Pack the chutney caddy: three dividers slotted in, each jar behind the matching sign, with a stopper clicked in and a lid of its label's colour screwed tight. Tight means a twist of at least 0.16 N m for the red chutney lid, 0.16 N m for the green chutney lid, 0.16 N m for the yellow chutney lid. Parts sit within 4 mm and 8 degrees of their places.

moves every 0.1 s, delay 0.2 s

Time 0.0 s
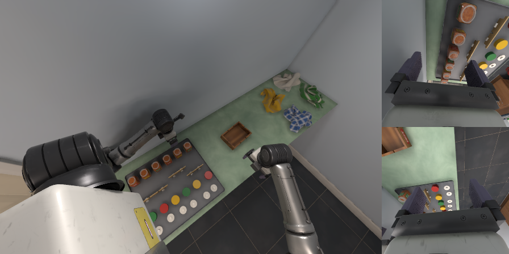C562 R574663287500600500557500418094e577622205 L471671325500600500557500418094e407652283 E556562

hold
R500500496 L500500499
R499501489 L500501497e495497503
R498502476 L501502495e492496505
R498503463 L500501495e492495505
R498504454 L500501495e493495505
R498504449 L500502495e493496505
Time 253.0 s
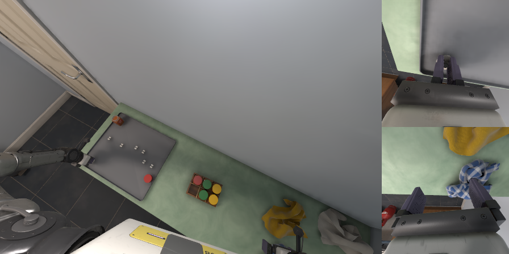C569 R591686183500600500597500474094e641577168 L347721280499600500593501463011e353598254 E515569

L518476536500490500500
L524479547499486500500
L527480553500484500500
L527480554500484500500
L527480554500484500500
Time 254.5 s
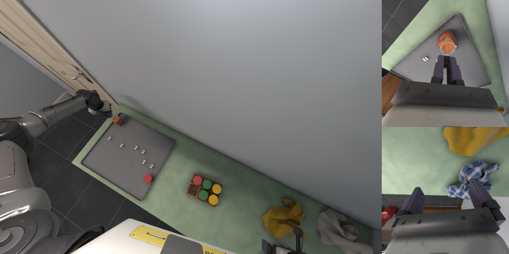C569 R591686183500600500597500474094e641577168 L378693344500600500596500527011e367601277 E515569

L500504500
hold
L500501500
hold
hold
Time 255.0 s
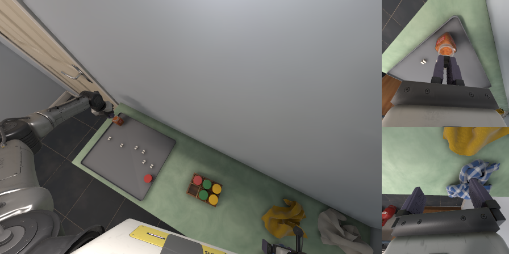C569 R591686183500600500597500474094e641577168 L379697344500600500596500527011e369604278 E515569

hold
L500507500
L501514501
L502517501500499500500
L501516501
L500513500
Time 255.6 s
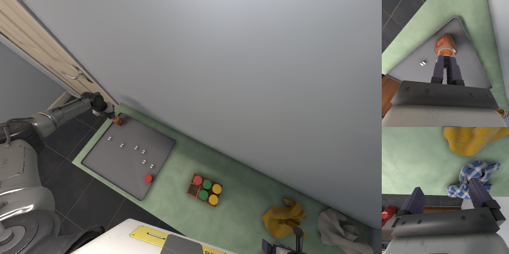C569 R591686183500600500597500474094e641577168 L379700344500600500596500527011e371606279 E515569

L500511500
L500509500
L500510499
L501511498
hold
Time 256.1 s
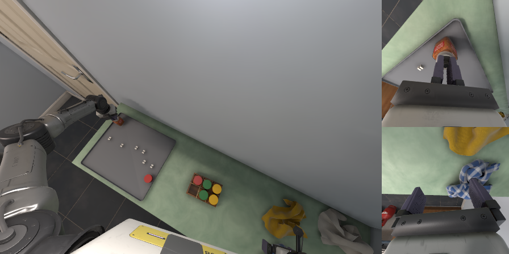C569 R590686183500600500597500474094e641577168 L379705345500600500596500528011e374610280 E515569

hold
L501504498
L501500498500501500510
L501499498500501500509
hold
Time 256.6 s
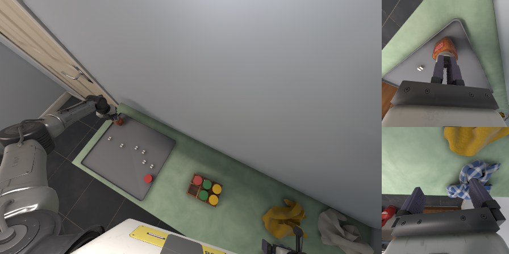C569 R591687183500600500597500474094e641577168 L379706345500600500596500528012e374610280 E515569

hold
hold
hold
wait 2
L500492500
L501486499500499500500
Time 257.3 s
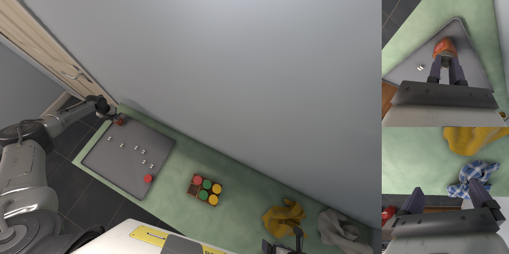C569 R591686183500600500597500474094e641577168 L379705344500600500596500527021e373610279 E515569

L505486491500497500500
L513491480500496500500
L522497465499493500500
L530501455499490500500
L534503448500489500500e484488484
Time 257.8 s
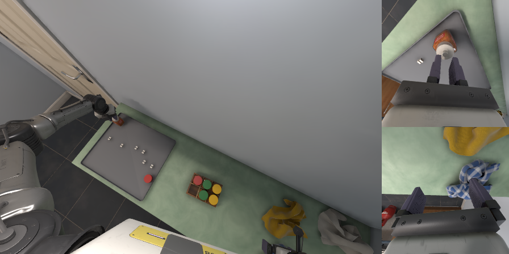C569 R591686183500600500597500474094e641577168 L383700338500600500595500532021e366604274 E515569

L536504445500488500539
L536504444500487499500
L537504445500488499500
L537504444499488500500
L536504445499488500500
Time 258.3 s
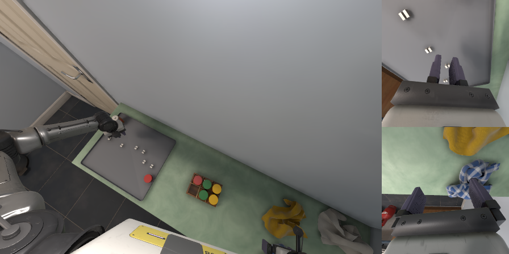C569 R591686183500600500597500474094e641577168 L400701313500600500587500550025e360600267 E515569

L536504445500487499500
L536503445500487499500
L536503445500488500500e506520495
L537504445500488500500e508524495
L535503448499488500500
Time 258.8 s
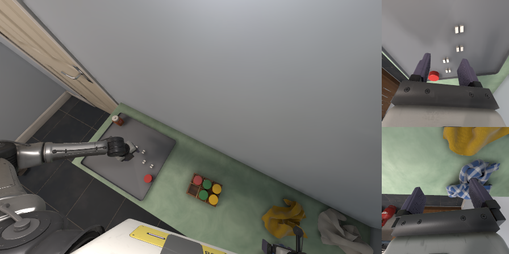C569 R591686183500600500597500474094e641577168 L419703283500600500573500568060e359605262 E515569

L531504452499489500500
L523508464500492500500
L516512476500495500500
L507514489500497500500
L502513497
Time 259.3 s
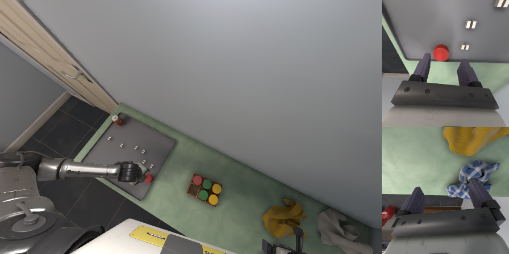C569 R591686183500600500597500474094e641577168 L436705257500600500558500581060e365619258 E515569

L500509500
L500504500
L500502500
hold
hold
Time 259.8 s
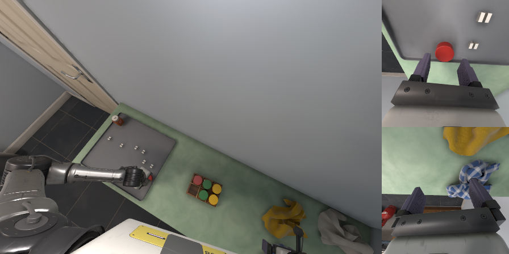C569 R591686183500600500597500474094e641577168 L439711254500600500556500583060e367624256 E515569

hold
L500506500
L500513499
L501518499e506507501
L501520499
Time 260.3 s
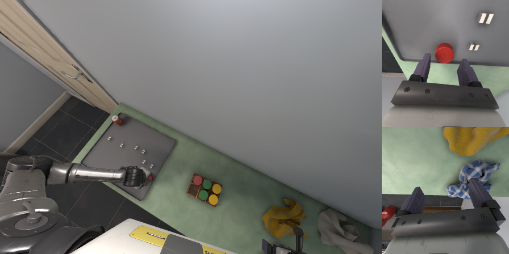C569 R591686183500600500597500474094e641577168 L438714254500600500556500583060e368625256 E515569

L500518500
L499514499
L500507500
hold
L500500500
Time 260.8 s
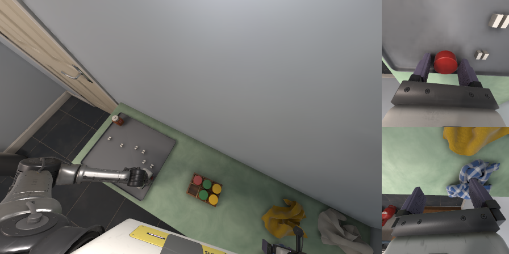C569 R591686183500600500597500474094e641577168 L438722253500600500556500583060e371629255 E515569

L500500500500500500460
L500500500500500500460
L500500500500500500460
hold
L500500500500500500460
L500500500500500500490
L500500500500500500490
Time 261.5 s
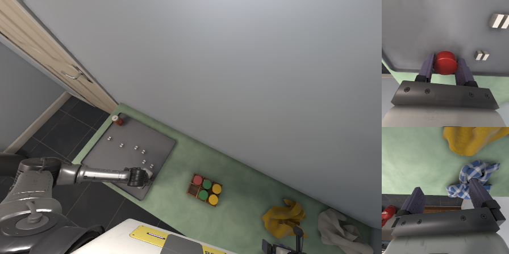C569 R591686183500600500597500474094e641577168 L439722253500600500556500583047e371629255 E515569

L500500500500500500490
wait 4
L500493500
L499486502500499500500
L494481509500496500500
L488478518500493500500
L479480531500488500500
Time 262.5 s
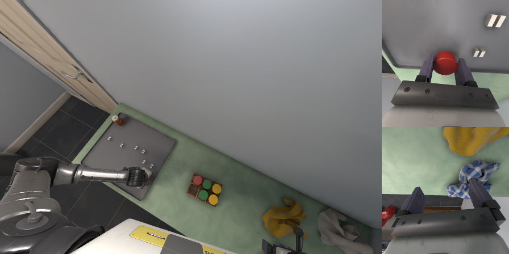C569 R591686183500600500597500474094e641577168 L438718254500600500555500584046e370628255 E515569

L472484542500483500500e484470510
L468485548500480500500
L467484551500479500500
L467485551500479500500
L467485551500479500500
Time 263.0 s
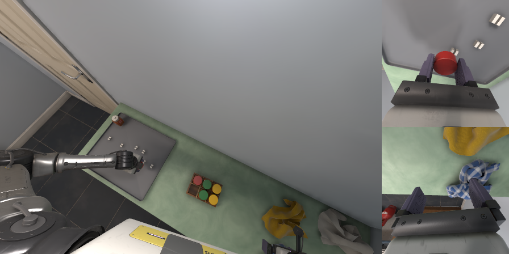C569 R591686183500600500597500474094e641577168 L425708274500600500529500596046e362614259 E515569

L467484551500479500500
L466484551500479500500
L467485551500480500500
L467485551501480500500
L468484551501479501500
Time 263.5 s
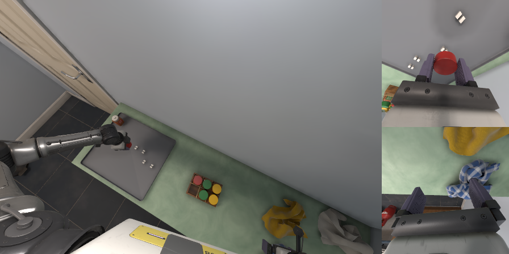C569 R591686183500600500597500474094e641577168 L407700302500600500489501599046e358602262 E515569

L467484551500479501500
L467485550500479500500e507498514
L468485549500480500500e510501516
L471486544501482500500
L477491536500485501500
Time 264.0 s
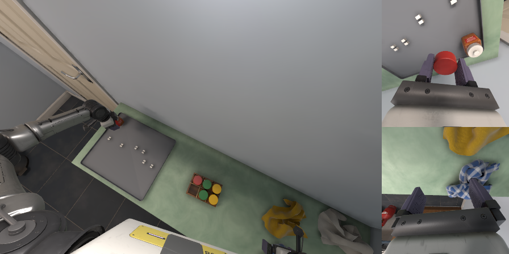C569 R591686183500600500597500474094e641577168 L387690333501600500449500586046e361600269 E515569

L484500524500490501500
L491509515500494501500
L496513506
L499511501
L500507500501500500500
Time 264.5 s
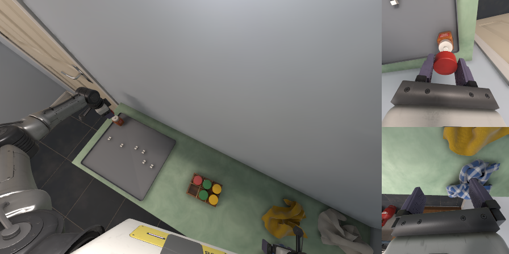C569 R591686183500600500597500474094e641577168 L379690345500600500435500576046e366605274 E515569

L500504500
L500502500500500500500
hold
hold
L500505500
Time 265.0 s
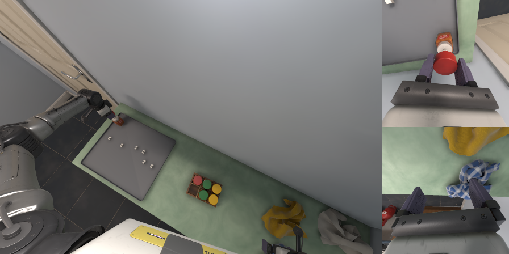C569 R591686183500600500597500474094e641577168 L379693345500600500434500576046e368607274 E515569

L500511499
L500517499
L500520499
L500518499
L500515499
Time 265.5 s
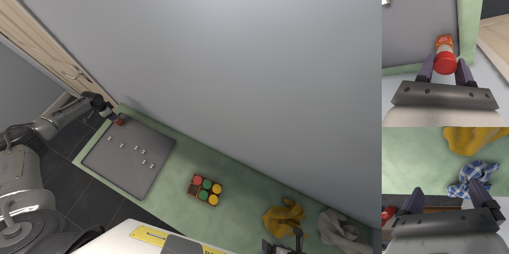C569 R591686183500600500597500474094e641577168 L379699344500600500434500576046e369609275 E515569

L500510500
L500507500
hold
hold
L500502500500502500500
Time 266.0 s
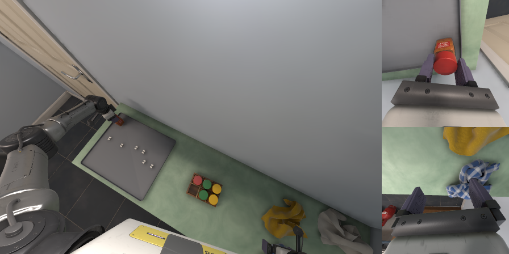C569 R591686183500600500597500474094e641577168 L379705344500600500434500576046e373614276 E515569

L500503500500511500500
L500503500500522500500
L500504499500533500500
L500504499500541500500
L500504499500545500500
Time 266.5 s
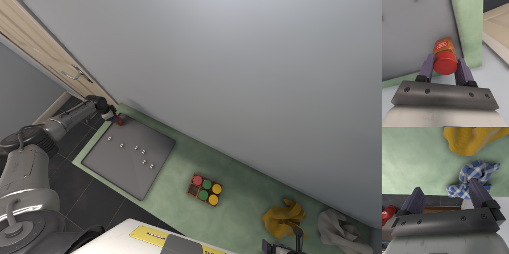C569 R591687183500600500597500474094e641577168 L379705344500600500453500588046e373614276 E515569

L500504499500546500500
L500504499500546500500
L500504499500546500500
L500505499500545500500
L500504499500545500500
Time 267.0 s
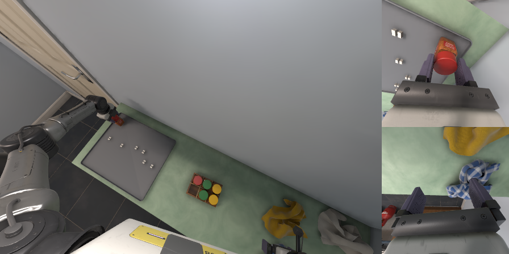C569 R591687183500600500597500474094e641577168 L379705344500600500534500594046e373614276 E515569

L500504499500546500500
L500504499500546500500
L500505499500546500500
L500505498500546501500
L500504498500546501500
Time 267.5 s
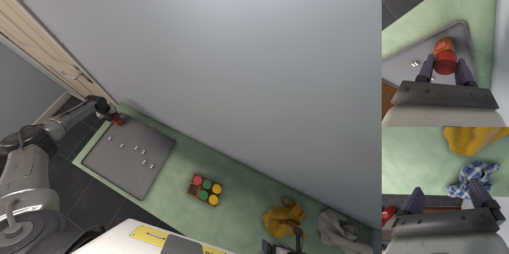C569 R591686183500600500597500474094e641577168 L379705344500600500596500530046e373614276 E515569

L500504498500546500500
L500504499499545500500
L500505499499545501500
L500505498500546501500
L501505498500546500500
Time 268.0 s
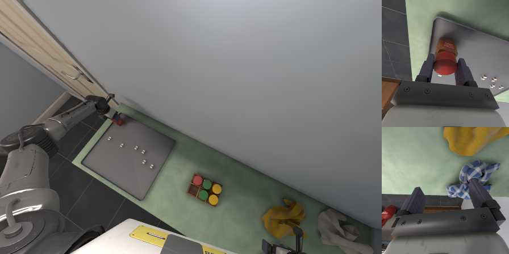C569 R591686183500600500597500474094e641577168 L379705345500600500590500456046e374614277 E515569

L501505498500546500500
L501505498500546500500
L501505498500546500500
L501505498500546500500
L501505498500546500500
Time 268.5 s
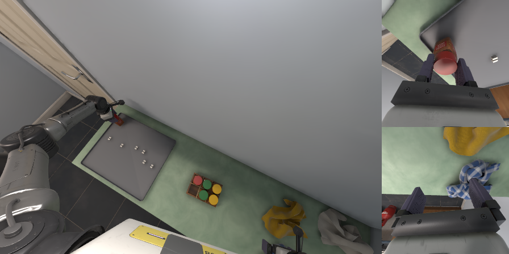C569 R591686183500600500597500474094e641577168 L379705344500600500518500402046e374614277 E515569

L501505498500545500500
L501505498500545500500
L501505499500546500500
L501505499500546500500
L501505499500542500500
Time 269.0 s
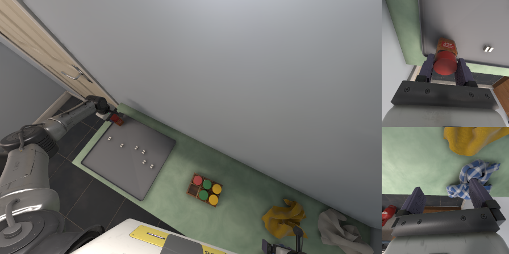C569 R591687183500600500597500474094e641577168 L379705344500600500445500416046e374614277 E515569

L501504499501535500500
L501504499501524500500
L501504499500512500500
hold
hold
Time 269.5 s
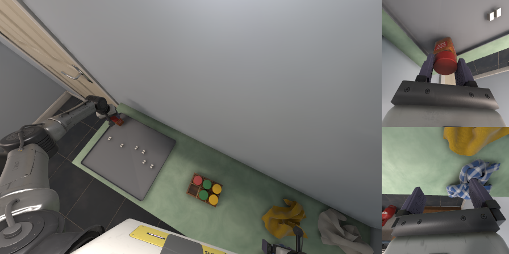C569 R591686183500600500597500474094e641577168 L379706344500600500407500463046e374614277 E515569

L501503499500500500510
L500502500500500500511
hold
hold
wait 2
L500499500
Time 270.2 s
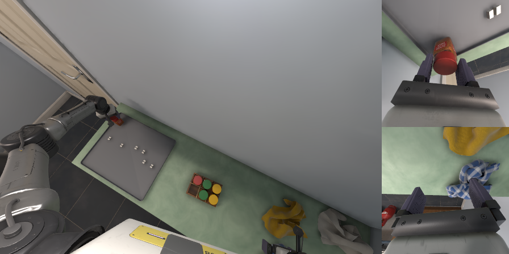C569 R591686183500600500597500474094e641577168 L379706344500600500407500464055e374614277 E515569

L500499500500498500500
L500500500500489500500
L500500500500478500500
L500500500500465500500
L500500500500455500500
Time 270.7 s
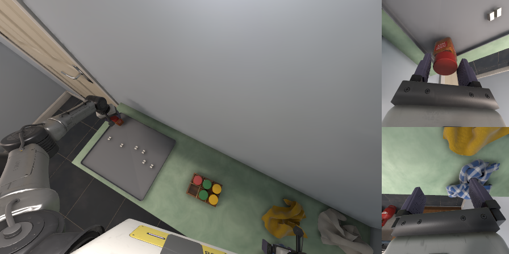C569 R591686183500600500597500474094e641577168 L379706345500600500409500458057e374614277 E515569

L500501500500450500500
L500500500500449500500e499500500
L500500500500449500500
L500499500500449500500
L500500500500449500500
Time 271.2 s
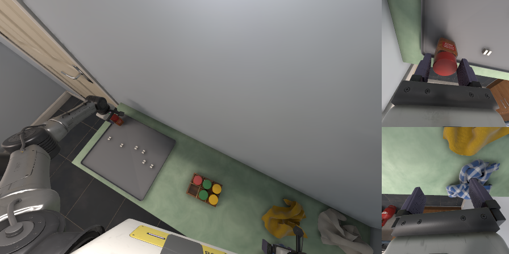C569 R591686183500600500597500474094e641577168 L379706344500600500468500405057e374615276 E515569

L500501500500449500500
L500500500500449500500
L500500499500449500500e500499500
L500500500500449500500
L499500501500449500500
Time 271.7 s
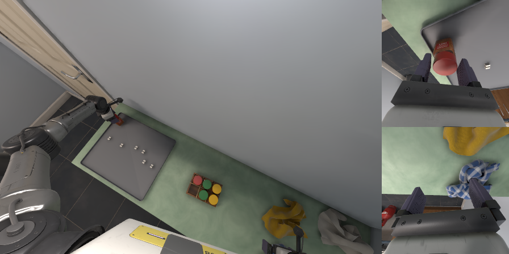C569 R591686183500600500597500474094e641577168 L379705344500600500560500420057e374616275 E515569

L500500500500449500500
L500500499500449500500
L501500500500449500500
L500501500500449500500
L500500500500449500500e500500501
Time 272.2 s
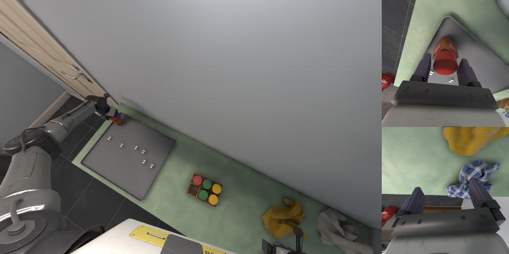C569 R591686183500600500597500474094e641577168 L379706344500600500600500503057e374616275 E515569

L500500500500449500500
L500499501500449500500
L501500499500449500500
L501500499500449500500
L500501500500451500500
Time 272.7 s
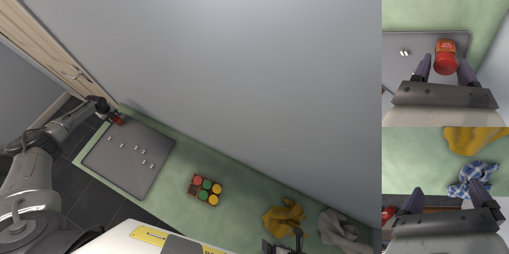C569 R591686183500600500597500474094e641577168 L379706344500600500547500588057e374618274 E515569

L500500501500459500500
L500500500500471500500e499499500
L499500500500485500500
L499500500500495500500
hold
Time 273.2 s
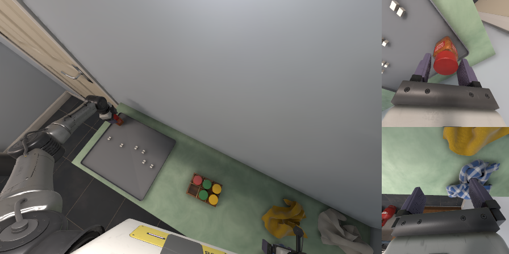C569 R591686183500600500597500474094e641577168 L379706344500600499476500597057e375619274 E515569

L501500500500500500460
L500500500500500500460
L500500500500500500460
L500500500
hold
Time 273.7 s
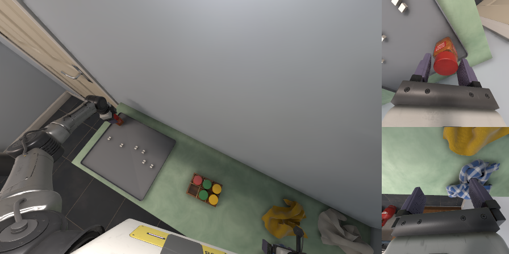C569 R591686183500600500597500474094e641577168 L379706344500600500474500597057e375618274 E515569

L500500500500500500460
L500500500500500500490
L500500500500500500490
L500500500500500500490
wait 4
L500501500500506500500
L500504500500516500500
L500507500500527500500
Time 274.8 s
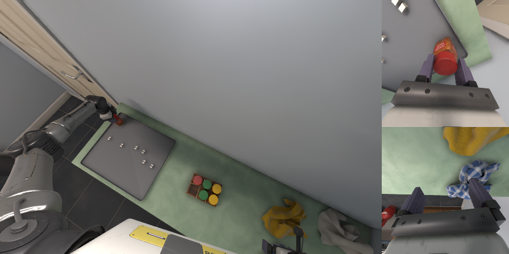C569 R591686183500600500597500474094e641577168 L379706344500600500475500597046e375618274 E515569

L500510499501537500500
L501513499501543500500
L501514498500545500500
L501514498500545500500
L502513497500545500500
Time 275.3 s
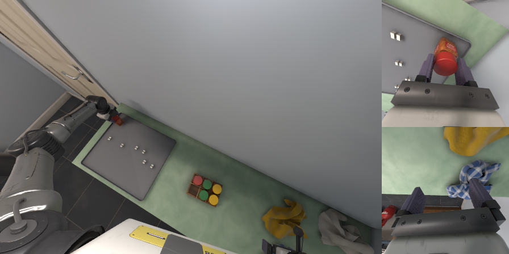C569 R590686183500600500597500474094e641577168 L378706345500600500535500594046e375618274 E515569

L502513497500545500500
L502514497500545500500
L502514497500545500500
L502514497500545500500
L502514497500545500500
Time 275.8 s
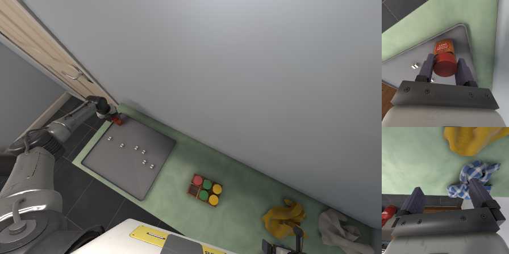C569 R590686184500600500597500474094e641577168 L378707345500600500593500538046e376618275 E515569

L502514497500545501500
L502514497500545501500
L502514497500545500500
L502514496500545500500
L502514496500545501500
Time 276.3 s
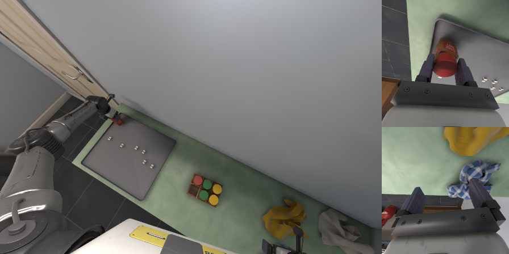C569 R590686184500600500597500474094e641577168 L379707345500600500590500457046e376618275 E515569

L502514497500544501500
L501515497500545500500
L501515497500545500500
L502514496501545501500
L502514496501545501500
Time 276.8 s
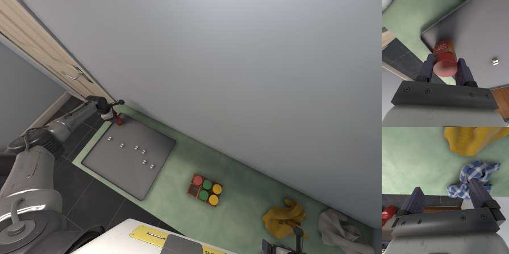C569 R590686184500600500597500474094e641577168 L378707345501600500530500404046e376618276 E515569

L502515496500545500500
L502515496500545500500
L502515496500545500500
L502515496500545500500
L502515496501542500500
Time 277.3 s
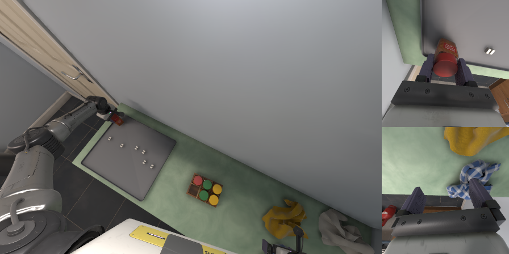C569 R590686184500600500597500474094e641577167 L378707345500600500443500418046e376617276 E515569

L502515496501535500500
L503515496500527500500
L504515495500517500500
L504515494500509500500
L504515494499505500500
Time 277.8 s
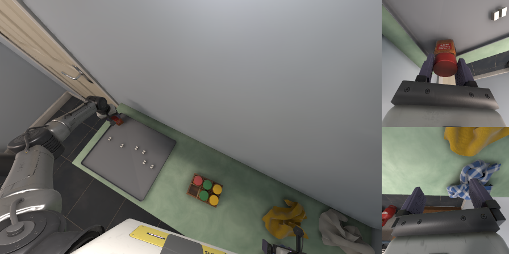C569 R590686184500600500597500474094e641577167 L378707346500600501408501460046e376617276 E515569

hold
hold
L502508497499501500510
L500503500499501500511
L500501500
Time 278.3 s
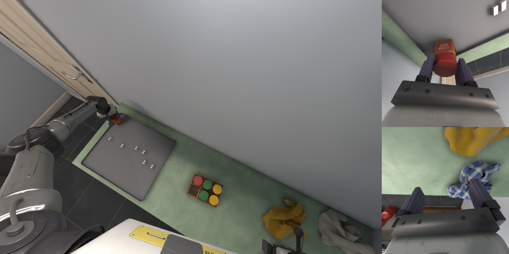C569 R590686184500600500597500474094e641577167 L378707346500600501407500464046e376617276 E515569

hold
hold
L499500500500499500500
L499501500500493500500
L498501500500484500500
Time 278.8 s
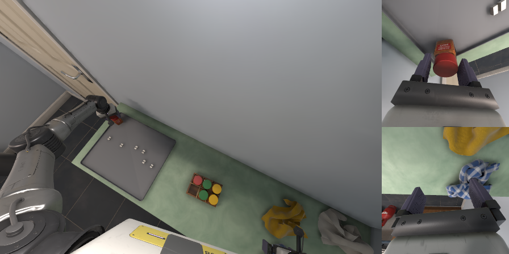C569 R591686183500600500597500474094e641577168 L378707346500600500407500464057e376617277 E515569

L497501500500471500500
L496500500500460500500
L496500499500455500500
L496500499500454500500
L497500500500455500500
